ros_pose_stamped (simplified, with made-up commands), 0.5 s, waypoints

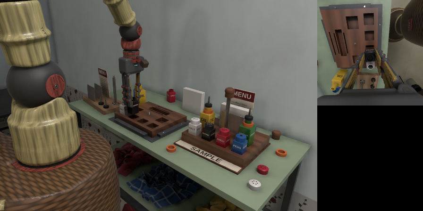R 454 53 108, -1 0 -100, -98 21 1, 34. Base. Camera -282 -546 460, 78 50 -37, 54 -84 1
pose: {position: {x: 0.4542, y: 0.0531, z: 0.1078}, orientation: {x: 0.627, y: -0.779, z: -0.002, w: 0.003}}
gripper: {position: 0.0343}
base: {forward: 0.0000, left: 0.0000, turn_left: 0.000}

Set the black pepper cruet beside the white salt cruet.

pose: {position: {x: 0.4548, y: 0.0512, z: 0.1072}, orientation: {x: 0.627, y: -0.779, z: -0.003, w: 0.003}}
gripper: {position: 0.0306}
